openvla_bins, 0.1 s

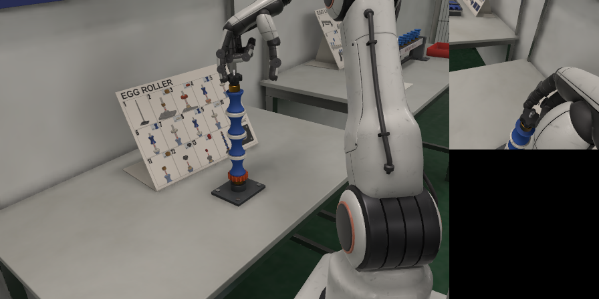R 58 -183 990, 4 99 12, -100 4 5, 64, tips 21 8 177, 23 127 178, 9 62 105, -14 57 94, -30 56 84. Base. Camera 617, -5 -89 -44

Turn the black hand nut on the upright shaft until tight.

127 128 129 128 128 128 122 128 128 128 127 128 128 128 128 128 128 128 128 128 128 128 128 128 128
